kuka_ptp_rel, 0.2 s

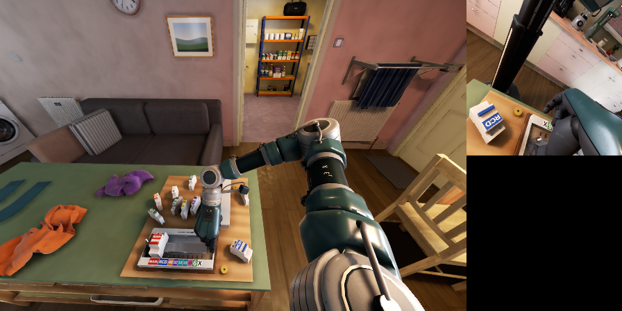R joints 95 60 -120 114 123 -64 -94, 344 -163 939, -3 -1 -100, -66 75 1, 39, tips 15 10 124, 15 84 126, 6 43 74, -10 40 66, -21 39 59. Torso joints 761. Base. Camera 120 -59 1494, 61 -49 -63, -63 -78 0

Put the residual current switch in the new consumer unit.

PTP_REL {A1 0.38, A2 -1.50, A3 -0.42, A4 0.69, A5 -2.28, A6 -7.14, A7 -8.83}
GRIP(38.9)
